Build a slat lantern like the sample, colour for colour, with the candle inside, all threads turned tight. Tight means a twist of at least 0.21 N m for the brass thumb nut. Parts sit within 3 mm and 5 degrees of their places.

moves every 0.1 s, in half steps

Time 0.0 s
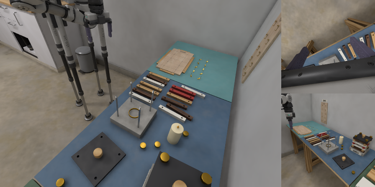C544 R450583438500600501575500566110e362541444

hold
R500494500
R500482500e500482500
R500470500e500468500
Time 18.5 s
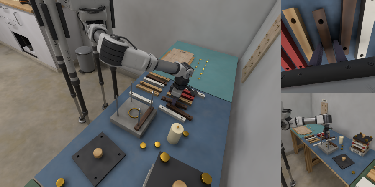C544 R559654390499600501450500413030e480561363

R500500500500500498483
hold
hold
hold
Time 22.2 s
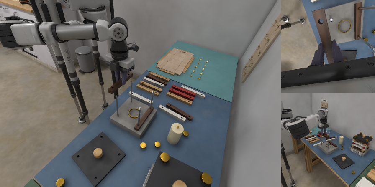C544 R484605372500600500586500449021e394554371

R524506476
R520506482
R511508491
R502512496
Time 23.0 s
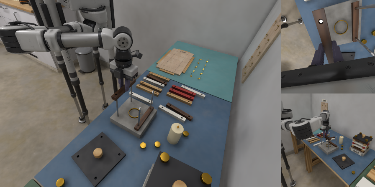C544 R488612369500600500586500449021e398557368

R500570500
R500582500
R500590500
R498590500
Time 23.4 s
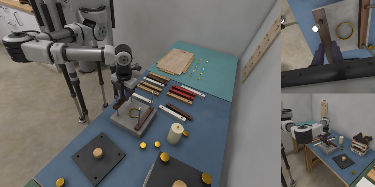C544 R488629369500600501586501449021e398565367

R498586500
R500580500
R500562500
R500544500
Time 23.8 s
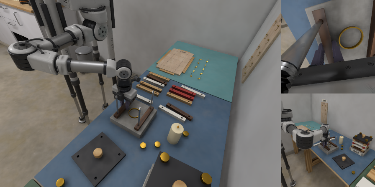C544 R487643369500600501586500449021e398572367

R500522500
hold
hold
R500506500500500500510
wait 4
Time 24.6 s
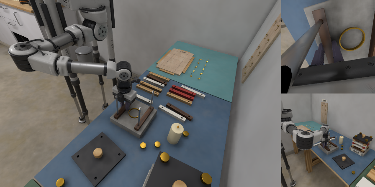C544 R487644369500600501586500449021e399573367

hold
hold
hold
R500494502
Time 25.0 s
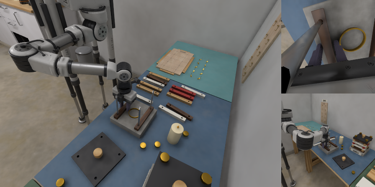C544 R488645369500600501586500449031e398574367

R500474500
R500448500e496480500
R500416500
R500396500500502500500
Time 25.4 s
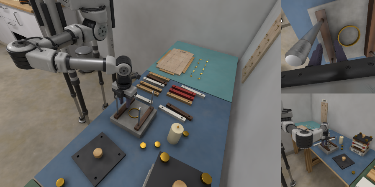C544 R488636369500600500586500449031e398569367

R502386502500512500500
R505386507502522500500
R512396517502532500500
R519410528500538500500
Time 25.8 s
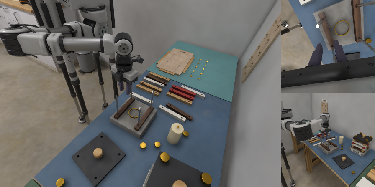C544 R489614370500600501578500438031e399557368

R530432543500542500500
R537454554500542500500
R542478562502542500500
R544494563502540500500
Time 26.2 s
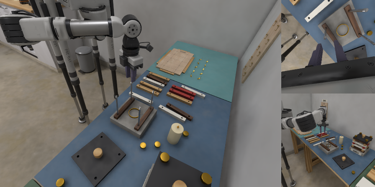C544 R495603380500600500557500418031e407547366

R542510560502540500500
R541520558500540500500
R539528556500542500500
R537532554500542498500
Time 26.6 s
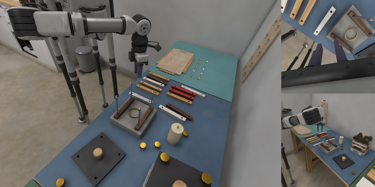C544 R503606392499600500532501405031e419541363

R535538552500542498500e562518480
R535542550500542498500e566530478
R534548547502542500500e568522482
R532550545500540500500e565506488
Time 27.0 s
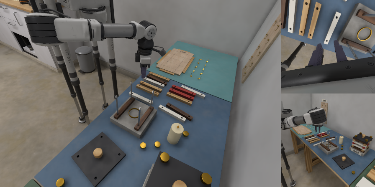C544 R510615402499600501504501400031e432544360

R530554545500540500500
R530558543500542498500
R528566539500542498500
R525572537500540498500
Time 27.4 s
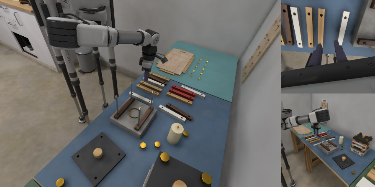C544 R516627410500600500476500403031e446546359

R521576532502538500500
R518578526502536500500
R511568515500528500500
R505552509500520498500
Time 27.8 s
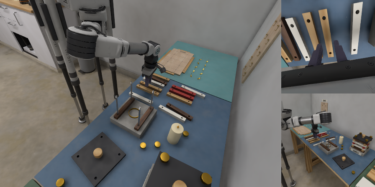C544 R519642416499600501453500412031e457553358

R502528502500512498500
hold
hold
hold
R500518498
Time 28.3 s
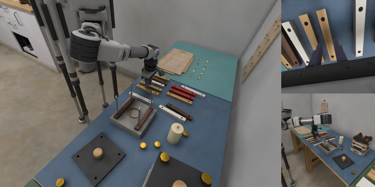C544 R520645416500600501448501414031e458555358

R500536496500498500500
R500546498
R500540500
R500524500
